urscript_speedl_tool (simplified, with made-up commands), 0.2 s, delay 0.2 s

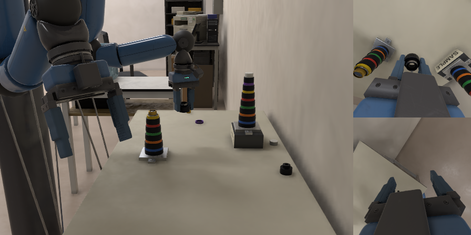R -130 203 533, 28 91 -32, -75 0 -66, 94. L 21 339 1212, 0 100 1, 93 -1 36, 39. Base. Camera 480, 0 30 95, 100 1 0

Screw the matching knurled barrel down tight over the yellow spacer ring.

right: speedl(in_tool([0.000, 0.000, 0.000, 0.00, 0.00, 0.00]), a=5)
right: rq_move(0)
left: speedl(in_tool([-0.048, -0.196, -0.082, 0.01, 0.00, -0.61]), a=5)
left: rq_move(177)
set_base([0.000, 0.000, 0.00])
